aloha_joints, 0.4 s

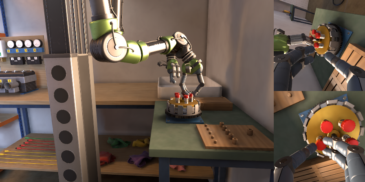R joints -44 1 98 -35 -78 -119, 426 31 969, 0 0 -100, -96 27 0, 10, tips 0 -13 145, 12 15 146, -12 13 146. L joints 23 -13 110 20 -108 -97, 361 174 1016, 9 -87 -48, -20 46 -87, 20, tips 0 19 146, 12 -18 146, -12 -18 147. Torso joints 811. Base. Camera 296 -873 1167, -13 97 -20, 99 12 -3
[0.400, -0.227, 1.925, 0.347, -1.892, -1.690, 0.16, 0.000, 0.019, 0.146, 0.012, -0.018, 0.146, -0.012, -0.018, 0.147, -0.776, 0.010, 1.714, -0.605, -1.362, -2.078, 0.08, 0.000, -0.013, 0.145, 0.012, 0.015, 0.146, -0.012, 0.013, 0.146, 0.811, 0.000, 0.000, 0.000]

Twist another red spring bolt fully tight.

[0.401, -0.226, 1.924, 0.347, -1.893, -1.690, 0.16, 0.000, 0.020, 0.146, 0.012, -0.017, 0.146, -0.012, -0.019, 0.147, -0.788, 0.149, 1.546, -0.698, -1.837, -1.440, 0.00, 0.000, 0.012, 0.132, 0.012, -0.006, 0.137, -0.012, -0.005, 0.138, 0.810, 0.000, 0.000, 0.000]
